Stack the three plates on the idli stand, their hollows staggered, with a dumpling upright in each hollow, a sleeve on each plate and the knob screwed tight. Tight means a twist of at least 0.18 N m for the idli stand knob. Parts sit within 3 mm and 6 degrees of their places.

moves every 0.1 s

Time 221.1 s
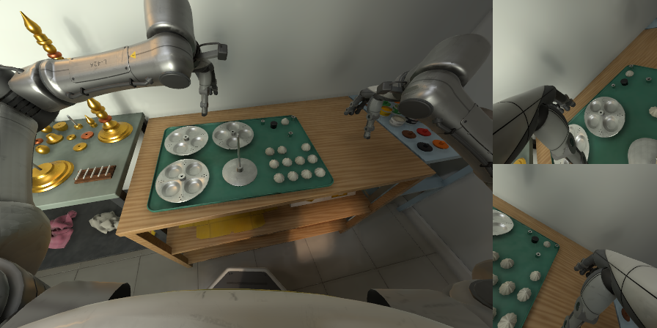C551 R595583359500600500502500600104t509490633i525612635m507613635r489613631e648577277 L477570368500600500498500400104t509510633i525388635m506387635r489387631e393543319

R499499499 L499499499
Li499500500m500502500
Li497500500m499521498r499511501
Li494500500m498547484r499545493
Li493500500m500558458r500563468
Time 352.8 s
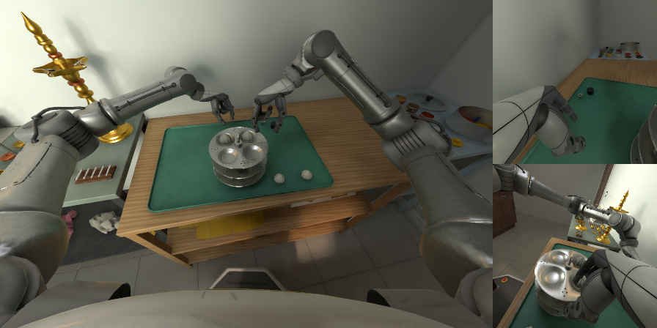C551 R525587354498595468400500504027t514521634i516581636m506547580r489543571e609573319 L489608398537589473443499418019t514474634i516425635m507453580r489457572e398566320

R548524487503496500500 L547508533500485499500
R546528487503496500500 L546512533501485498500
R543532487503496499500 L545516532501486498500
R540535487503496499500 L543521531500486498500
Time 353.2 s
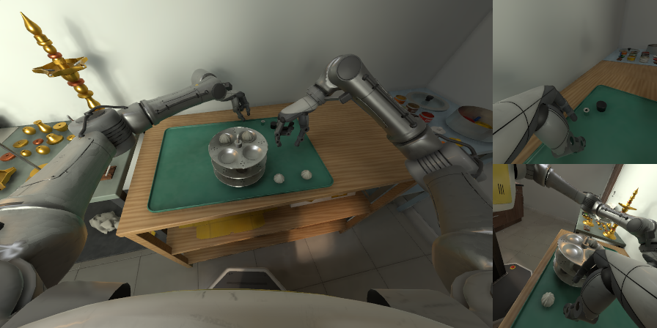C551 R543600349500596473400500499027t514521634i516581636m506547580r489543571e622580308 L507614412544588480460499409019t514474634i516425635m507453580r489457572e417570328

R537536487503496500500 L540523529500486498500
R536537487503496500500 L534522525501488499500
R533535488503497500500 L527519520501490499500
R528531490503497499500 L518513514501492499500
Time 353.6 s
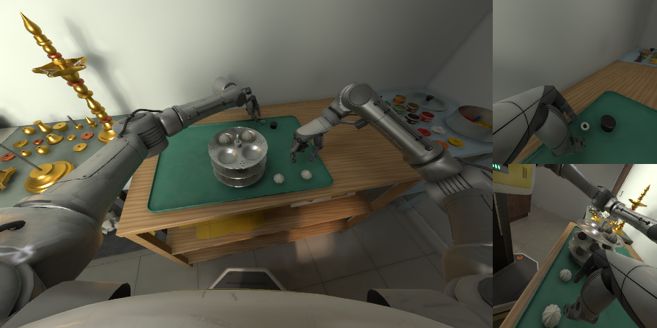C551 R558615345501597477400499494027t514521634i516581636m506547580r489543571e632586295 L521622422548587486474499404019t514474634i516425635m507453580r489457572e436574331

R521525491503497499500 L511509508502494499500
R514516493 L504504503
R509509496 L500501500501499500500
R504504498
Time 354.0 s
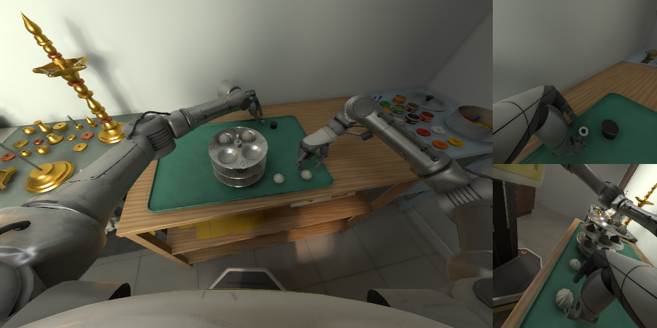C551 R564622343502598479400500492027t514521634i516581636m506547580r489543571e636589289 L523624424549587489477500403019t514474634i516425635m507453580r489457572e441576332

hold
R499499499
hold
hold
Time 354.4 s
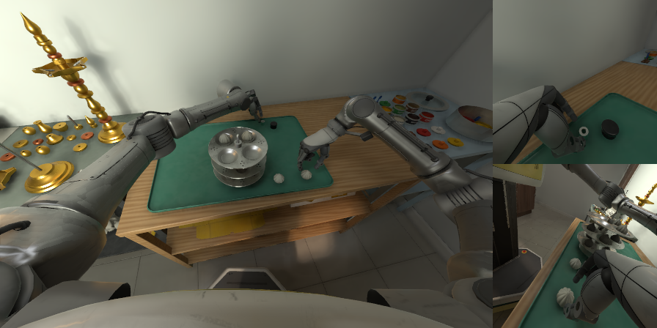C551 R564622343502598479400500492027t514521634i516581636m506547580r489543571e636589288 L523624424549587489477500403019t514474634i516425635m507453580r489457572e441576332

hold
hold
R497499499 L497499498
hold
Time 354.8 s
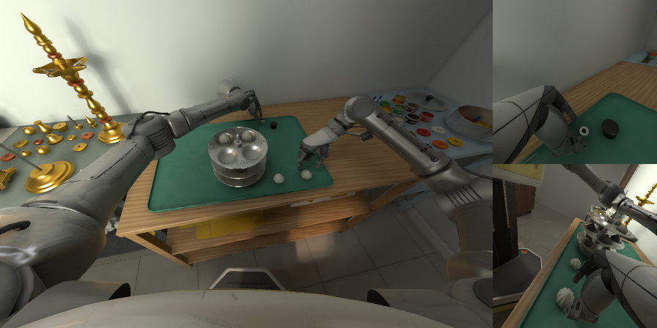C551 R563622343502598479400500492027t514521634i516581636m506547580r489543571e636589289 L522624424548587489477500403019t514474634i516425635m507453580r489457572e441576332

hold
hold
R499502498
R498506497
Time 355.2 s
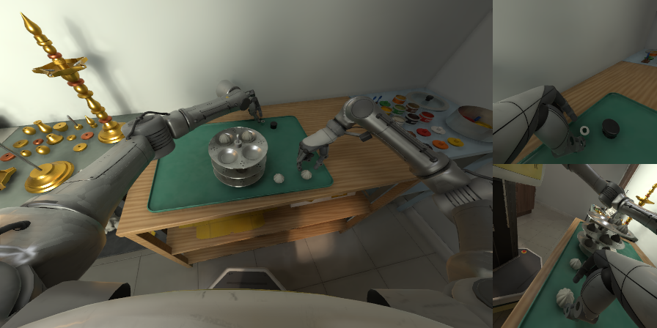C551 R563623343502598479400500492027t514521634i516581636m506547580r489543571e636589289 L522624424549587489477500403019t514474634i516425635m507453580r489457572e441576331

R498511496
R499513496 L499498498
R499511497
R499507498t501502500i500498500
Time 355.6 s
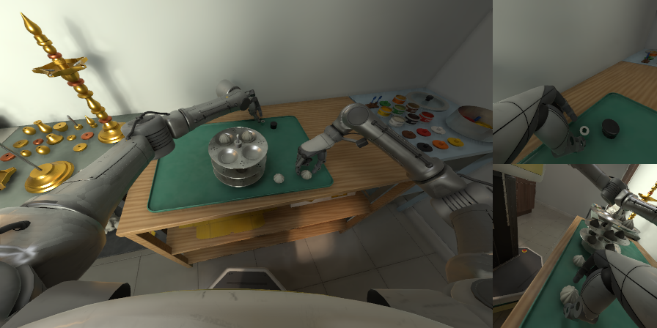C551 R563628342502598479400500492027t514521634i516581636m506547580r489543571e636592287 L522624424549587489477500403019t514474634i516425635m507453580r489457572e440576331

R499503498t501505500i500495500
Ri500491500
Rt501505500i500495500
Rt501504500i500494500
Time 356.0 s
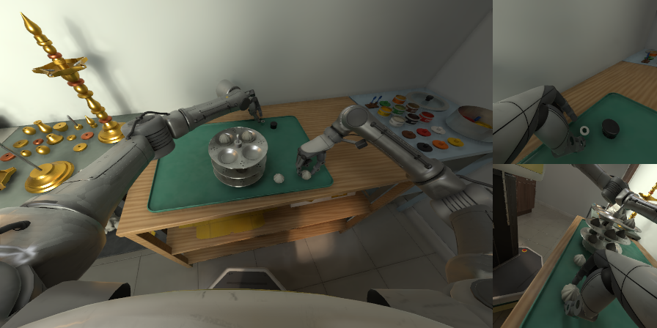C551 R563628342502598479400500492020t514525634i517575636m506547580r489543571e636592287 L522624424549587489477500403019t514474634i516425635m507453580r489457572e441576332

Rt500502499i500497499
Rt500506498i500492498m500500497r500500497
Rt500506498
Rt501508499m500500496r500500497
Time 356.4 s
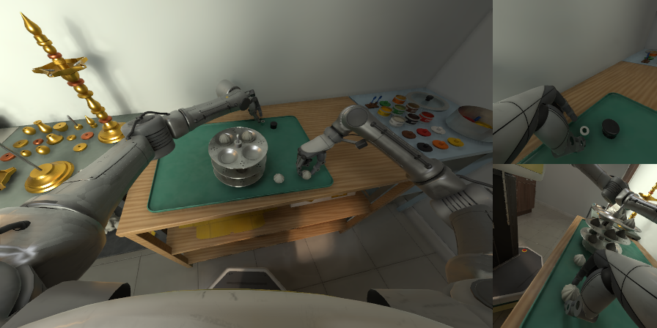C551 R563628342502598479400500492018t515526634i516573635m507547577r489544569e636592287 L522624424549587489477500403019t514474634i516425635m507453580r489457572e441576331

Rt500507499m500500497r500500497
R497494497t500507499i501494499m500500497r500500497
R494486494t500506499m500500497r500500497
R488474491t500507499i501493499m500500497r500501497
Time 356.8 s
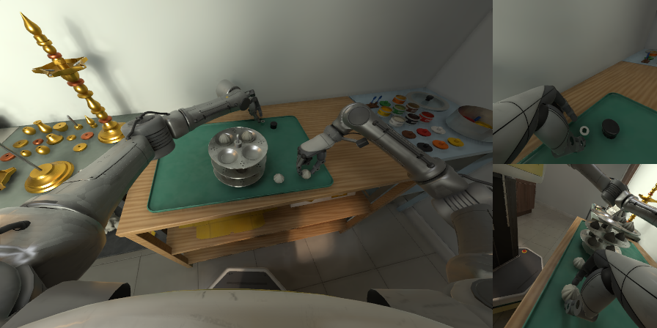C551 R562625340502598479400500492017t515527634i516573635m507547573r489544565e636591287 L522624424549587489477500403019t514474634i516425635m507453580r489457572e440576331

R480464488t500507499m500500497
R472459489t500507499m500500497r500501498
R465457490t500507499m500501498r500501498
R460458492t500506499
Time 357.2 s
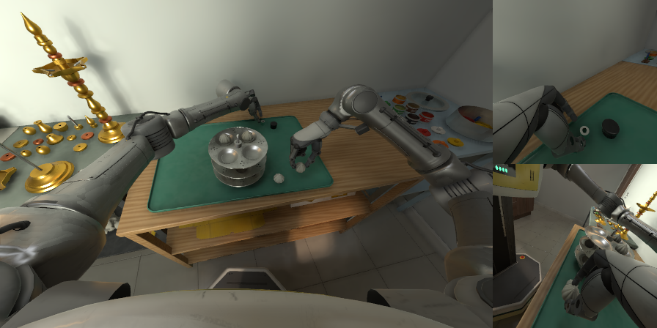C551 R550608336502598479400501492016t515528634i516572635m507548570r489545562e634586293 L522624424549587489477500403019t514474634i516425635m507453580r489457572e441576332

R458459493t500506499
R456461494t500506499
R455463495t500507498i501492498
R453466496t500507498
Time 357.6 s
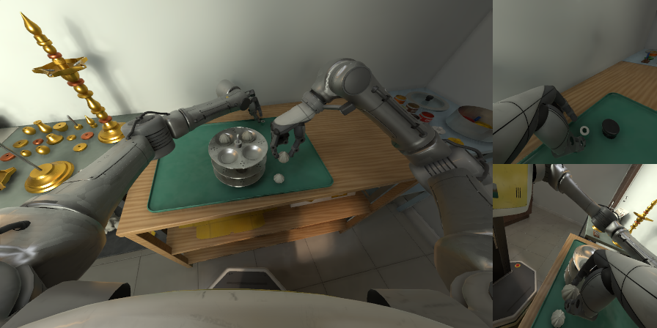C551 R532593334502598479400501492016t515528634i517572635m507548570r489545562e624580306 L522624424549587489477500403019t514474634i516425635m507453580r489457572e441576331

R450470497t500507498
R447477498t500507499
R445484498t500507499
R445494499501500501500t500507499
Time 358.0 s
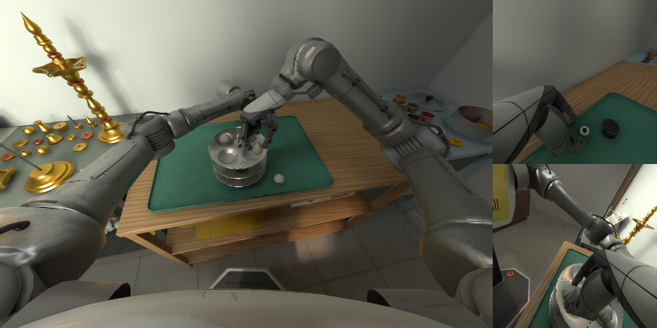C551 R511585334503598479400501492016t515528634i517571635m507548570r489545562e608574319 L522624424549587489477500403019t514474634i516425635m507453580r489457572e441576331

R447503501t500507499
R455510502t499507499
R465512501t499507499
R477511501t499507499
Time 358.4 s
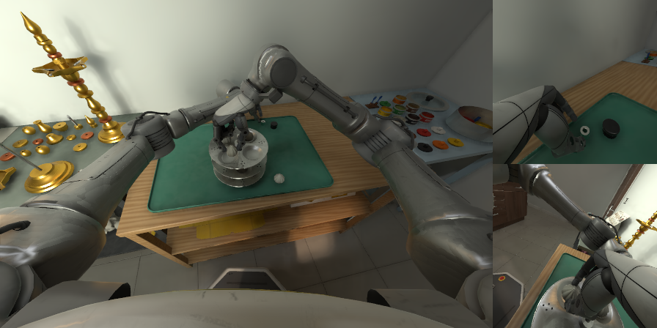C551 R493588335502598479400501491015t515528634i517571635m507548570r489545562e593575325 L522624424549587489477500403019t514474634i516425635m507453580r489457572e441576331

R487508501t499507498
R495504500t499507498
Rt499507498
Rt499507499
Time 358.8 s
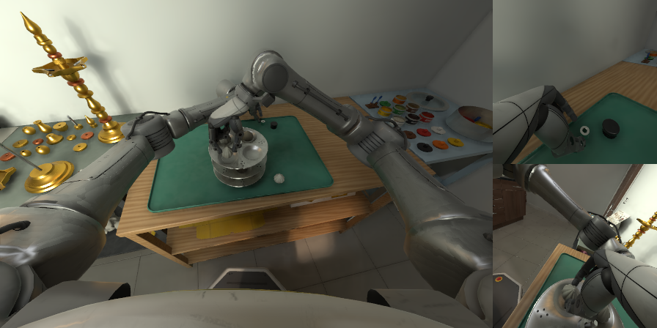C551 R491590335502598479400500492015t515529634i517571635m507548570r489545562e590576325 L522624424549587489477500403019t514474634i516425635m507453580r489457572e441576331

Rt499507499
Rt499507499
Rt499507498
Rt499507498
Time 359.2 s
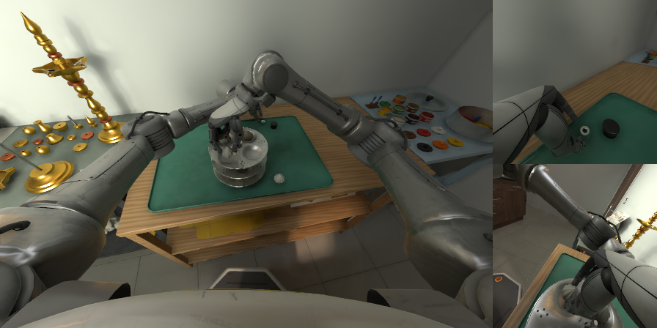C551 R491590335502598480400500492015t515529634i517571635m507548570r489545562e591577325 L522624424549587489477500403019t514474634i516425635m507453580r489457572e441576331

R501500499t499507498
Rt499507499
Rt499507499
Rt499507499
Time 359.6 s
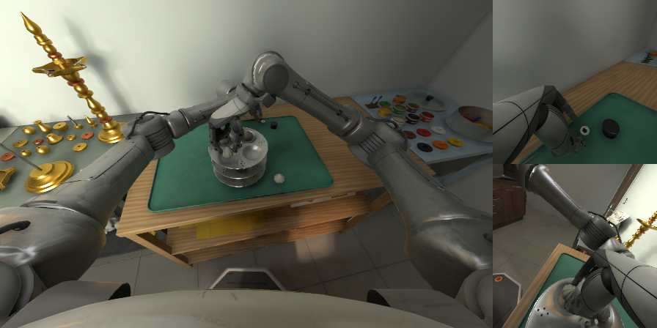C551 R491590335502598480400500492015t515529634i517571635m507548570r489545562e591577325 L522624424549587489477500403019t514474634i516425635m507453580r489457572e441576331

Rt499507498
R500501498t499507498
R499504498t499507498
R499507499t498507499
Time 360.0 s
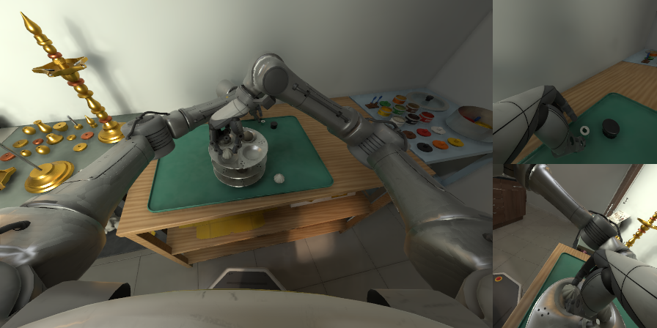C551 R491591335502598480400500492015t515529634i517571635m507548570r489545562e591577325 L522624424549587489477500403019t514474634i516425635m507453580r489457572e441576331

R500507499t498507499
R500505499t499503499i500497499
R500503499t500500499i500501500
hold
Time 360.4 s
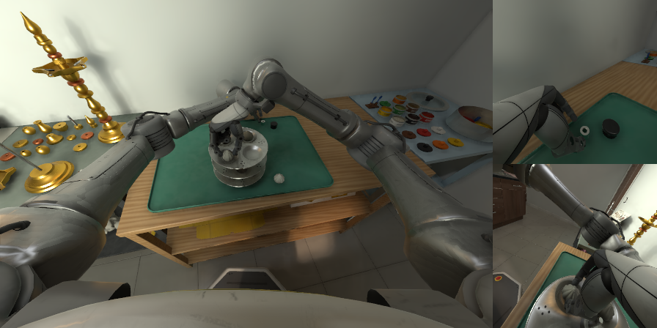C551 R491594335502598480400500492017t515528634i516572635m507548570r489545562e591579324 L522624424549587489477500403019t514474634i516425635m507453580r489457572e441576331

Rt500499500i500501500
hold
Rt500499500i500501500
Rt500497500i500503500m500500502r500499502
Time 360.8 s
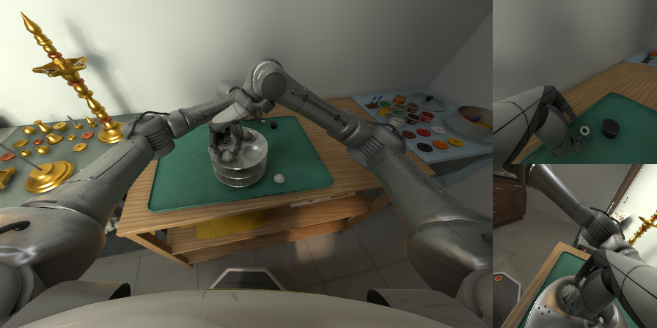C551 R491594335502598480400500492019t515526634i517574635m507548570r489545562e591579324 L522624424549587489477500403019t514474634i516425635m507453580r489457572e441576331

R500497497
R500492494i500502500m500499503r500499503
R505486490501499500500t500498500i500503500m500499505r500499505
R513480484503497500500t500496500i500505500m500499506r500499506
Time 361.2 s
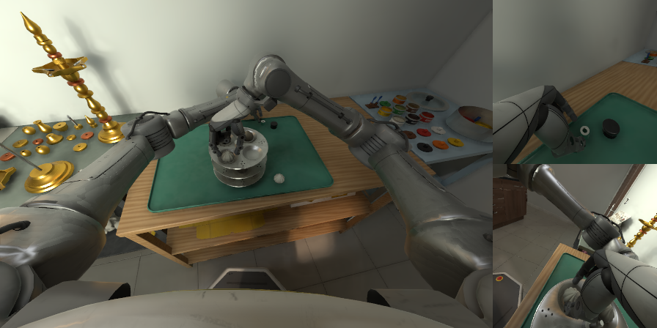C551 R493590332502598481400500491023t514524634i517577635m507547575r489544567e592578325 L522624424549587489477500403019t514474634i516425635m507453580r489457572e441576331

R526481480505495501500m500500505
R539487479508493501500m500500504r500500503
R549498482509491501500r500500502
R552509485510490502500
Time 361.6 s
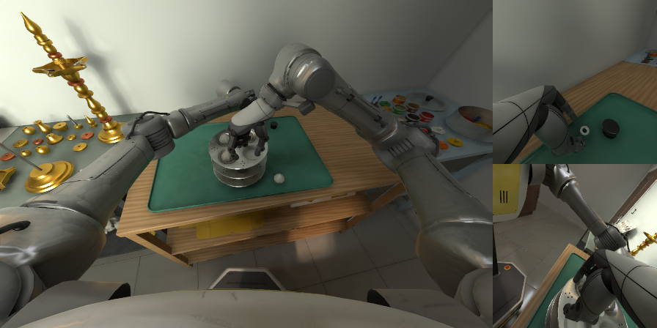C551 R509587326501600493402500481027t514521634i517581635m507547580r489543571e605576320 L522624424549587489477500403019t514474634i516425635m507453580r489457572e441576331

R551519490510490502500
R547527495510490502500
R542534501509490502500
R536540506509490502500
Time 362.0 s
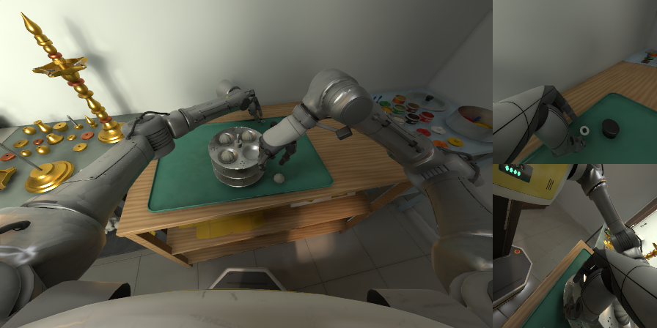C551 R527598325497600507406499467027t514521634i517581635m507547580r489543571e623583306 L522624424549587489477500403019t514474634i516425635m507453580r489457572e441576332

R530543510510490503500
R524543513510491503500
R518540514509492503500
R511533514507493503500
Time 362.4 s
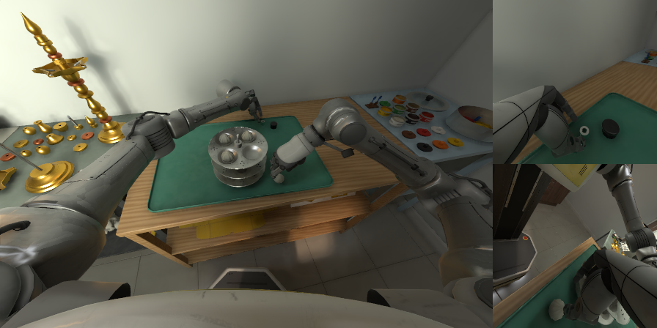C551 R536616332490598519410499456027t514521634i517581635m507547580r489543571e631592293 L522624424549587489477500403019t514474634i516425635m507453580r489457572e441576332

R507525511505495502500
R503516507504497501500
R501508503503498500500e496508498
R500502501 Le503496501
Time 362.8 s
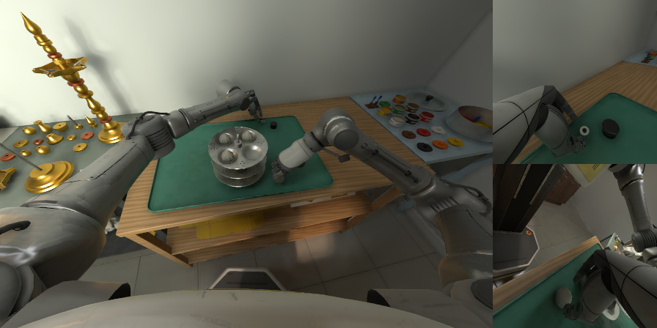C551 R538622335487597523413500451027t514521634i517581635m507547580r489543571e631596289 L522624424549587489477500403019t514474634i516425635m507453580r489457572e441576332

hold
hold
hold
hold
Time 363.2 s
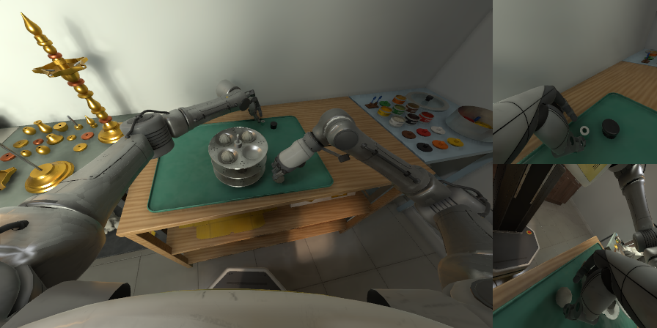C551 R538622335487597523413500451027t514521634i517581635m507547580r489543571e631597289 L522624424549587489477500403019t514474634i516425635m507453580r489457572e440575332

hold
R498498499
hold
R498499499
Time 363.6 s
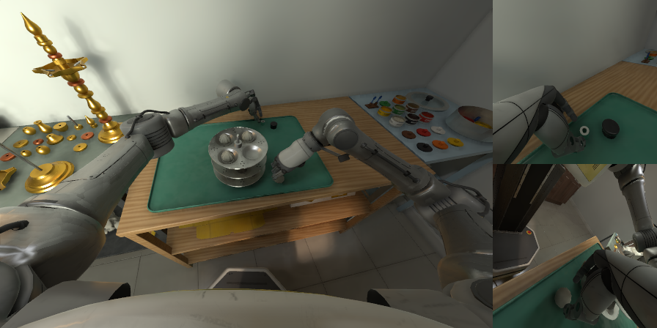C551 R538622335488597523413500451027t514521634i517581635m507547580r489543571e631597289 L522624424549587489477500403019t514474634i516425635m507453580r489457572e440575332

hold
hold
R499503500
R498507501
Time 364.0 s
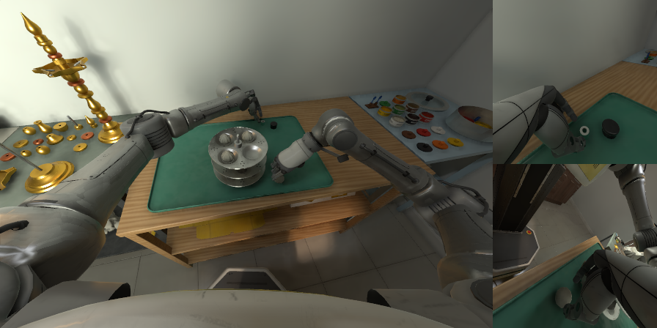C551 R537623335488597523413500452027t514521634i517581635m507547580r489543571e631597289 L522624424549587489477500403019t514474634i516425635m507453580r489457572e440575332

R498511502
R498513503
R498511502
R498507500t500501500i500499500
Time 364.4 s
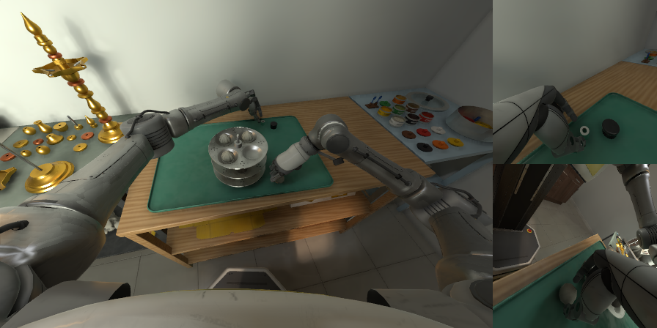C551 R537628336488597523413500452027t514521634i517581635m507547580r489543571e629600288 L522624424549587489477500403019t514474634i516425635m507453580r489457572e440575332

R498504500t501505500i500496500
Rt501508500i499492500
R499500499t501506500i500493500
Rm500500499r500500499
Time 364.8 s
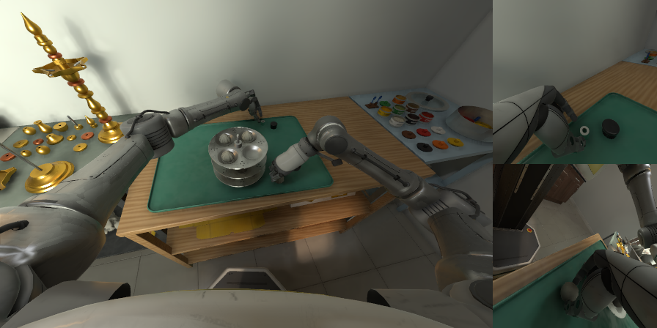C551 R537629337488597523413500452019t515526634i516575636m507547580r489543571e629600288 L522624424549587489477500403019t514474634i516425635m507453580r489457572e440575332

Rt500505499i501494499m500500496r500500497
Rt500506499
Rt501507499i501493499m500500497r500500497
Rt500507499m500500497r500500497
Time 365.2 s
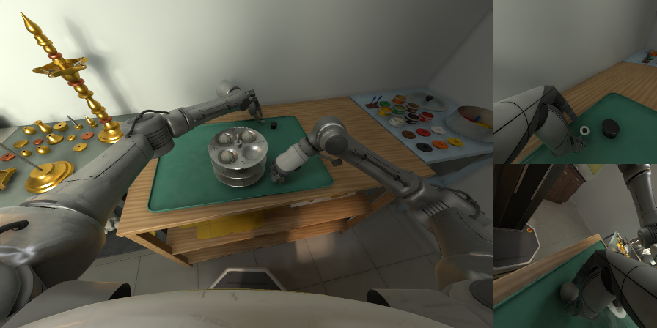C551 R537629337488597523413500452017t515527634i517574635m507547576r489543568e629600288 L522624424549587489477500403019t514474634i516425635m507453580r489457572e440575332

R499498499t500507499m500500497r500500497
R499494499t500507499m500500497r500500497
R500487498t500508499i500493499m500500497r500501497
R500475496
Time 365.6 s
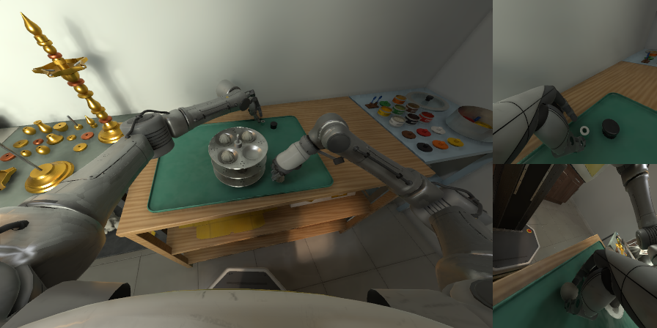C551 R537625336487597523413500452015t515529634i516573636m507547572r489544564e629599289 L522624424549587489477500403019t514474634i516425635m507453580r489457572e440575332

R500465494i500492498m500501498r500501498
R499455493
R498450493t500507498i501493498m500501499r500502499
R492448495
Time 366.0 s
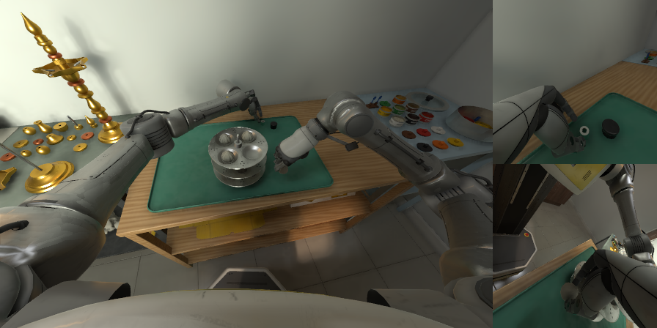C551 R537607334488596523412501452015t515529634i516572635m507548570r489546562e631590293 L522624424549587489477500403019t514474634i516425635m507453580r489457572e440575332

R485450497499500500500
R475454500
R468460503
R462473506
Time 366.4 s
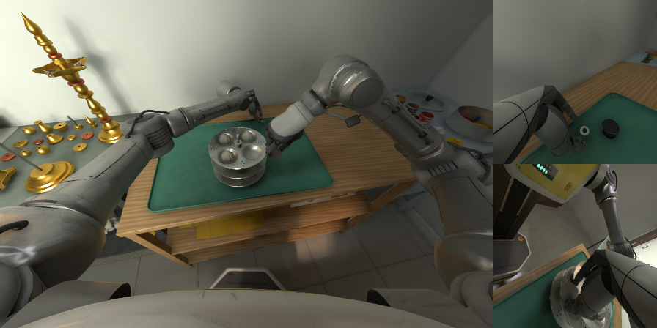C551 R526589334488597523412500452015t515529634i516572635m507548570r489546562e625580306 L522624424549587489477500403019t514474634i516425635m507453580r489457572e440575332

R459485508
R463498508
R471505506
R481507504
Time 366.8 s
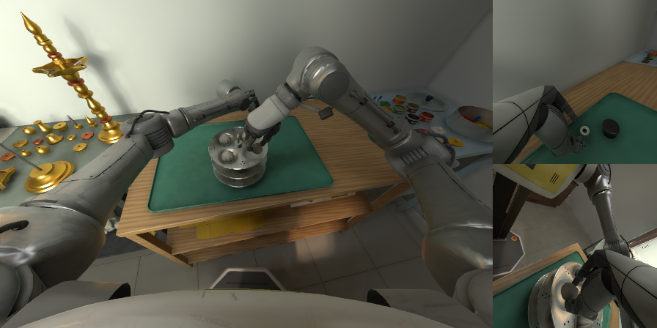C551 R513589338488597522412500452015t515530634i516572635m507548570r489546562e613578315 L522624424549587489477500403019t514474634i516425635m507453580r489457572e441575332

R489505502
R495503500
R498501499
hold
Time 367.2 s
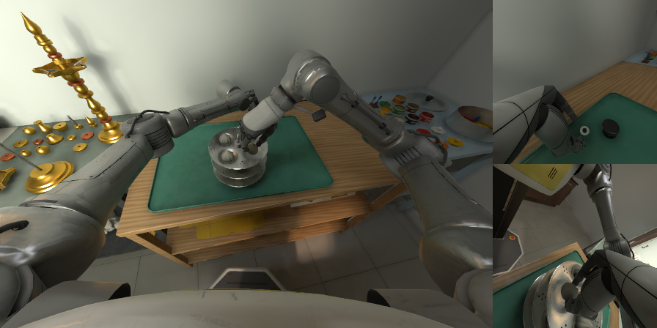C551 R511590338488597522412500452015t515530634i516572635m507548570r489546562e610579316 L522624424549587489477500403019t514474634i516425635m507453580r489457572e440575332

hold
hold
hold
hold
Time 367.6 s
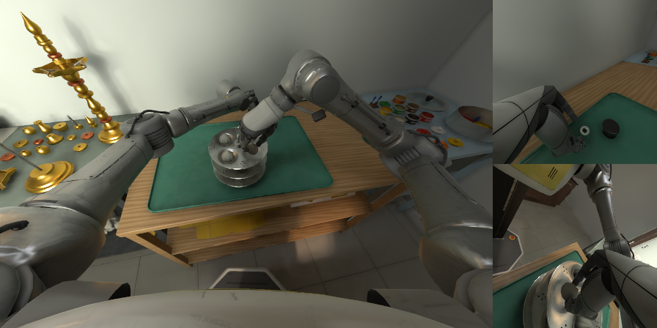C551 R511590338487597522412500452015t515530634i516572635m507548570r489546562e610580316 L522624424549587489477500403019t514474634i516425635m507453580r489457572e440575332

R501500499t500506499
Rt500506499
Rt500506499
Rt500507499
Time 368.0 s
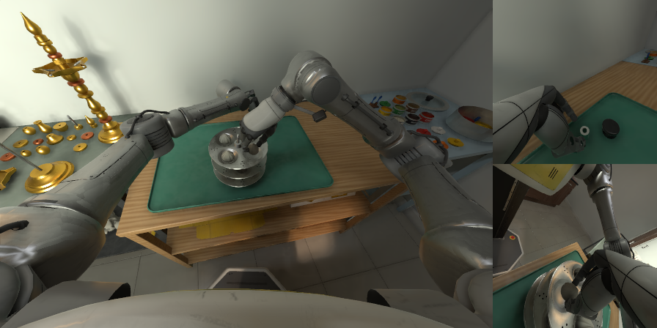C551 R511590338487597522412500452015t515529634i516572635m507548570r489546562e610580316 L522624424549587489477500403019t514474634i516425635m507453580r489457572e440575332

Rt500507499
R499501499t500506499 L501501498
R499504499t500506498 L503504497
R499507499t500506498 L505508496
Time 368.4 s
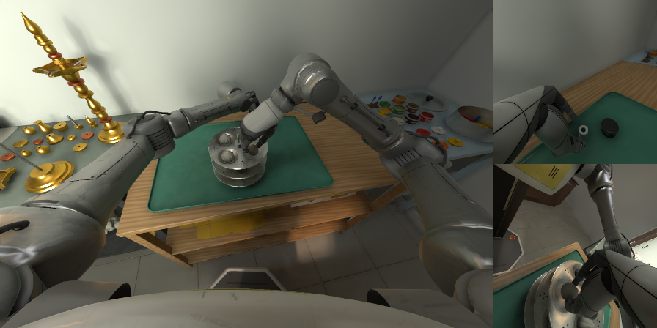C551 R511592338488597522412500452014t515530634i516572635m507548570r489546562e610580316 L523626424549587489477500403019t514474634i516425635m507453580r489457572e441576332

R499507499t500506498 L507510496
R499505499t500503500i501497500 L506510496
R499503499t500500501i500500501 L504507497
Ri500501500 L502504497t500497500i500504500
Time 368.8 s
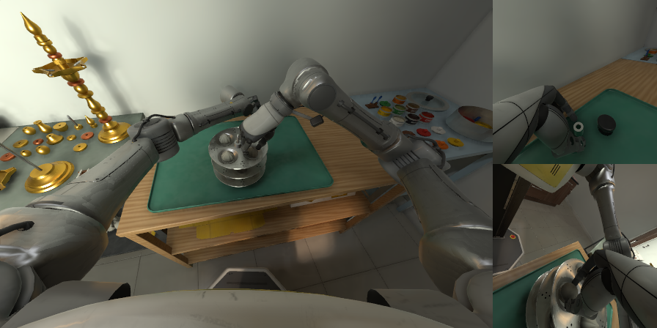C551 R511594338488597522412500452016t515529635i517573636m507548570r489546562e610582315 L526630423549587489477500403019t514474634i516425635m507453580r489457572e444578331

Rt500499500 L501502498t501494500i500505500
Ri500501499 Lt501491500i500505500
Rt500499499 Lt500496500i500506500
Rt500497500i500503500 Lt500497500i500506500
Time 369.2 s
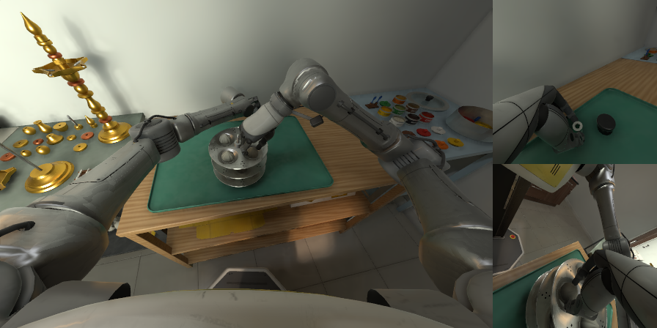C551 R511594338487597522412500452018t515527634i516574635m507548570r489546562e610582315 L526630423549587489477500403009t516467634i516431636m507453580r489457572e444578331

Lt500497500
Rm500500501 Li501504499r500500499
Rt500498500m500499505r500498504 Lt501492498i502509497m500500498r500500497
Rm500499507r500498507 Lt501487496i502513495m500500496
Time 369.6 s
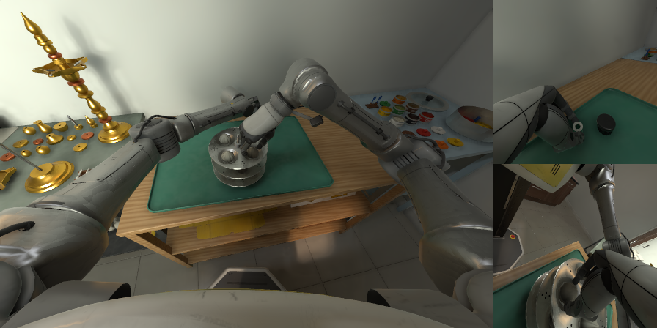C551 R511594338487597522412500452021t514525634i517577635m507547573r489545564e610582315 L526630423549587489477500403005t516465634i517435635m507453579r489457570e444578331

R499496500m500500506r500498507 Lt501487496r500500497
R498491502m500500505r500499505 Lt501487496m500500497r500500497
R498485510500502500500t500497500i500503500m500500502e492493507 Lt501487496m500500497r500500497
R501480521499504499500t499494500i500507500m500500502 Lt501487496m500500497r500500497
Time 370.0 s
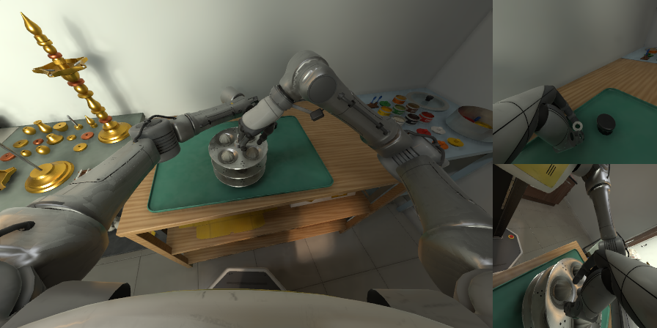C551 R510590342488597522412500453024t514523634i517578635m507547579r489543570e609580316 L526630423549587489477500403005t516465634i517435635m507453575r489456566e444578331

R507480532498507499500t499491500i500510500r500500501 Lt501488496i502512496m500500497r500500497
R514485542497511499500t498489500i499511500 Lt501488496m500500497r500499497
R520494547497514498500t498489499i499511500m500500501 L498496497t501488496m500500497r500499497
R522502549497515498500t498489499i500511500 L495491495t501488496m500500497
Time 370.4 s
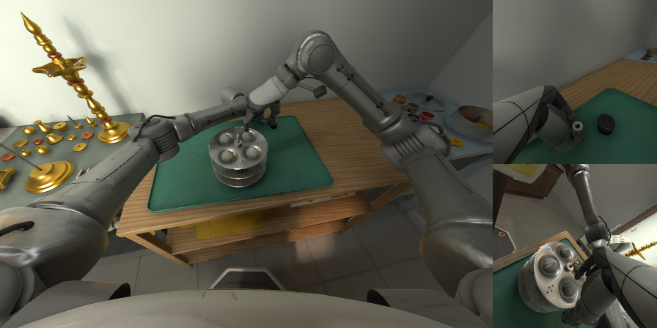C551 R517585359493598519405500468044t512510634i516592635m507547580r489544571e608574319 L526629423549587489477500403005t516465634i517435635m507453571r489456562e444578331

R522509548497515498500t498489500i500511500 L488481493500501500500t501488496m500499497r500499498
R521514547496514499500t498489500i500511500 L480470489500503500500t501488496
R519519546496514499500t498489500i500510500 L474460486500505500500t501488496m500499498r500499499
R518523545497515499500t498490499i500510499 L471455482499507500500t501488496r499499499e462477499
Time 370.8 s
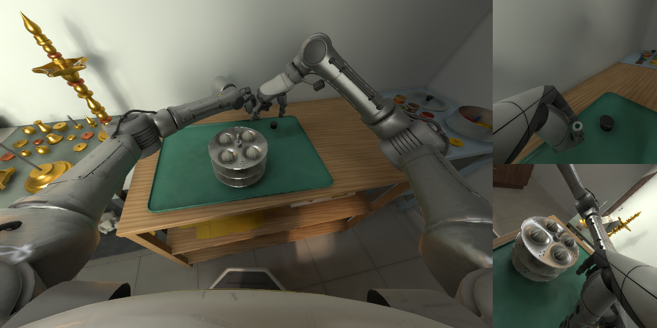C551 R526592379497599513401499487066t510496634i516607635m507547580r489544571e607573319 L517617419548587487473501404005t516465633i517435635m507452568r489454561e432574331

R517527543497515499500t499492499i501507499 L471453477499508500500t501488496e461475497
R516530542497515499500 L473453472499508500500t501488496e461477494
R515532542497515499500 L477456466499508499500t501488496e463481492
R514533541497514500500 L482462459499508500500t501488496e464484489
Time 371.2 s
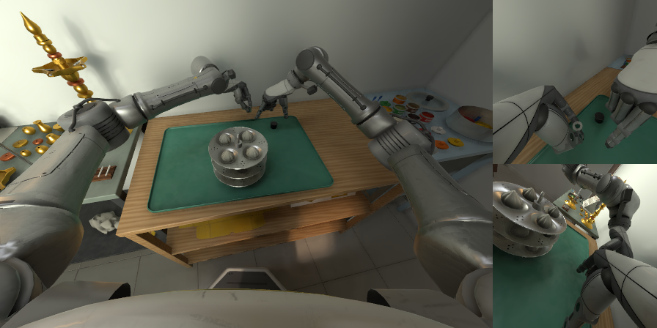C551 R533604396500600507400500508074t509489633i517612635m507547580r489544571e602575321 L507599407547587482464501407005t516465633i517435635m507452568r488454560e414565328

R514533540497514500500 L487468453499507500500t501488497e466486488
R514532538497514500500 L492473448499507500500t501488497
R513528535498513500500 L494475446499508500500t501488497
R511523529499511500500 L495475445499508500500t501488496
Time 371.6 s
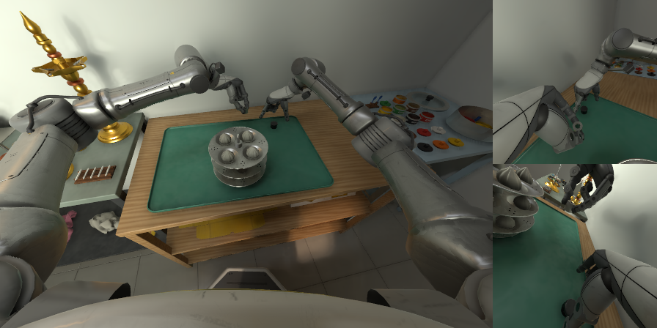C551 R538617412500600501404500526074t509489633i517611635m507547580r489544571e593575325 L504588386544587478455501411005t516465634i517435635m507452567r488454560e400560322

R508517521500508500500 L495475445499508500500t501488496
R505511513500505500500 L494476445499508500500t501488496
R503505507 L493477445499508500500t501488496e477485485
R501501502501501499500 L493481446499508500500t501488496
